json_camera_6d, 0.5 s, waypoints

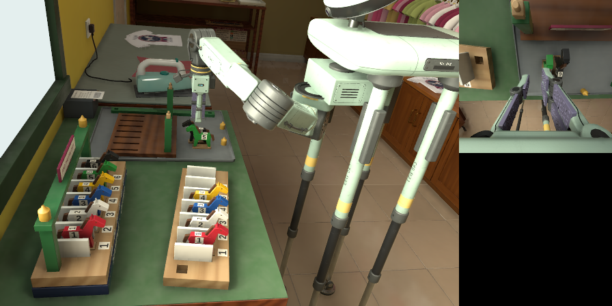R -104 -126 1258, -9 86 50, -11 -51 85, 23. Base. Camera 1524, 10 -86 -50
{"arm": {"position": [-0.104, -0.126, 1.258], "rotation": [-0.989, -0.024, -0.143, -0.111, -0.510, 0.853], "gripper": 0.023}, "base": [0.000, 0.000, 0.000]}

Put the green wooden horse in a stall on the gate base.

{"arm": {"position": [-0.110, -0.127, 1.298], "rotation": [-0.989, -0.026, -0.146, -0.111, -0.517, 0.848], "gripper": 0.023}, "base": [0.000, 0.000, 0.000]}
